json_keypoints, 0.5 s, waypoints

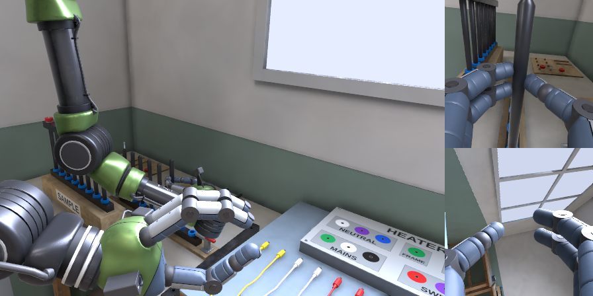R 404 -221 423, 97 0 25, -25 0 97, 30, tips 0 -24 146, 12 23 147, -12 23 147. L 290 395 187, -71 70 1, 70 71 0, 8, tips 0 13 143, 12 -12 146, -12 -12 146. Base. Camera 357 -504 619, 8 94 -34, 100 -8 3
{"right": {"points": [288.0, -221.1, 392.1, 410.4, -221.4, 398.4, 397.7, -221.4, 446.8], "thumb": [0.0, -24.2, 145.7], "index": [11.5, 22.9, 146.7], "middle": [-11.5, 22.9, 146.7]}, "left": {"points": [375.0, 310.2, 186.3, 299.6, 404.5, 187.3, 280.1, 385.0, 187.2], "thumb": [0.0, 12.8, 143.5], "index": [11.5, -12.0, 145.6], "middle": [-11.5, -11.8, 145.7]}, "base": [0.0, 0.0, 0.000]}

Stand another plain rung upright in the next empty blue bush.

{"right": {"points": [288.0, -221.1, 392.5, 410.5, -221.5, 398.3, 398.0, -221.4, 446.7], "thumb": [0.0, -24.5, 145.8], "index": [11.5, 23.2, 146.8], "middle": [-11.5, 23.2, 146.8]}, "left": {"points": [371.1, 315.0, 185.1, 292.8, 406.5, 186.0, 278.8, 392.2, 186.0], "thumb": [0.0, -6.5, 134.3], "index": [11.5, 6.7, 136.7], "middle": [-11.5, 7.8, 136.8]}, "base": [-0.1, 0.5, 0.000]}
